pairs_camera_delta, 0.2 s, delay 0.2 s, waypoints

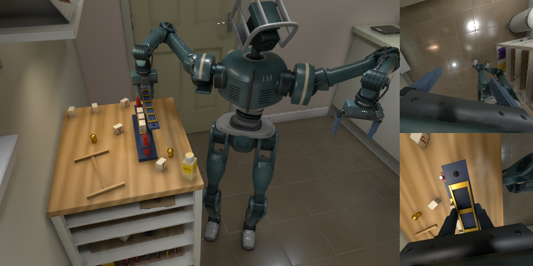R -243 -167 1344, -2 79 61, 96 -15 22, 41. L 550 -2 1064, -2 79 61, -98 -14 15, 110. Base. Camera 1845, 2 -79 -61

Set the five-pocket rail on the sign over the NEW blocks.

R: position x=-16 y=+4 z=-3 rotation rx=-0.1 ry=+0.0 rz=+0.0 grip=-10 | L: position x=+0 y=+0 z=+0 | base forward=+0 left=+0 turn_left=+0.0
